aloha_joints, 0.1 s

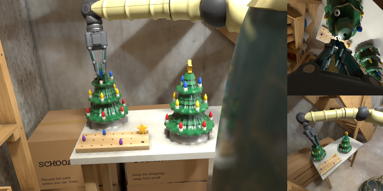R joints 103 7 77 49 -59 -100 -126, 900 52 257, -30 6 -95, -21 -98 0, 12. Torso joints 620. Base. Camera -21 276 504, 85 -37 -36, -42 -91 -6
[1.790, 0.120, 1.337, 0.854, -1.026, -1.746, -2.198, 0.10, 0.620, 0.000, 0.000, 0.000]

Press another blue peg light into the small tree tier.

[1.789, 0.121, 1.336, 0.858, -1.027, -1.742, -2.195, 0.00, 0.620, 0.000, 0.000, 0.000]
